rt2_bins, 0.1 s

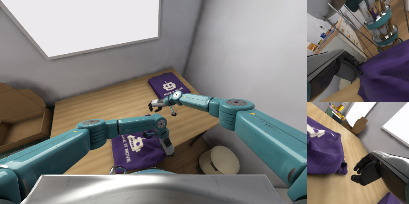R 522 -4 71, 7 23 -97, 25 94 24, 14, tips 15 33 124, 21 62 125, 4 62 125. L 255 -73 38, 0 0 -100, 82 58 0, 0, tips 15 -43 122, 22 -57 125, 4 -56 124. Base. Head 0 52. Camera 115 0 689, 62 0 -79, 0 -100 0

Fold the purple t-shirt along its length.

0 127 130 126 128 130 128 215 128 128 128 128 127 128 128 127 128 128 128 128 128 128 128 255 128 128 128 128 128 128 128 128 128 128 128 128 128 128
